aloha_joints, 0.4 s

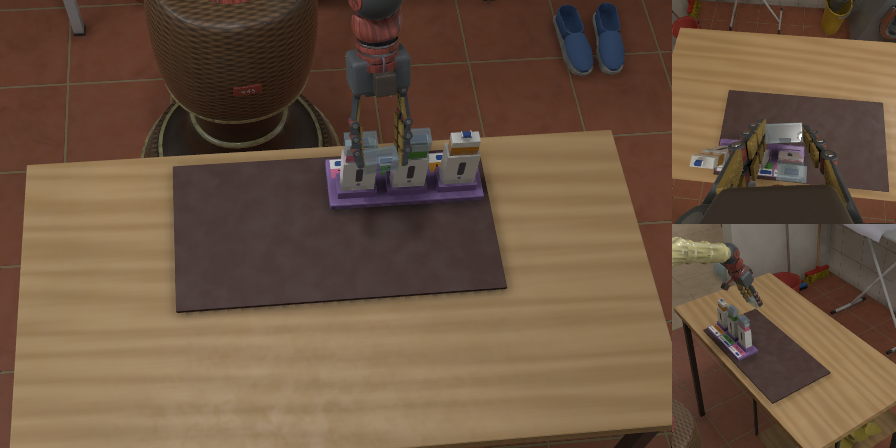R joints -17 -1 31 86 -10 42 22, 654 153 1065, 40 0 -92, 1 -100 1, 55. Torso joints 132. Camera 1551 -171 2442, -49 14 -86, 21 98 4
[-0.289, -0.023, 0.533, 1.504, -0.173, 0.739, 0.381, 0.42, 0.132]

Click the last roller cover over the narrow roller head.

[-0.493, 0.007, 0.531, 1.463, -0.304, 0.808, 0.739, 0.36, 0.132]
